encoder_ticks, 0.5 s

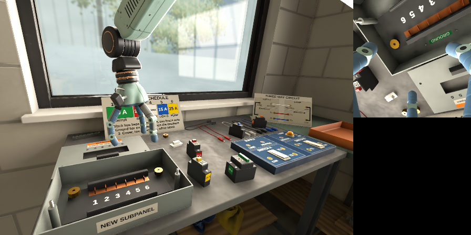R joints -23 34 85 -6 65 -6, 469 193 135, -16 -11 -98, 84 51 -19, 109, tips 0 -64 147, 54 31 147, -54 31 148. Torso joints 275. Base. Camera 32 279 330, 86 -41 -30, -42 -91 5
1786,2438,3012,1982,2784,1985,109,0,-64,147,54,31,147,-54,31,148,275,0,0,2048

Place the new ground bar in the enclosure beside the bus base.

1743,2558,2676,2029,2974,2195,136,0,-76,146,66,38,147,-66,38,146,275,0,0,2048
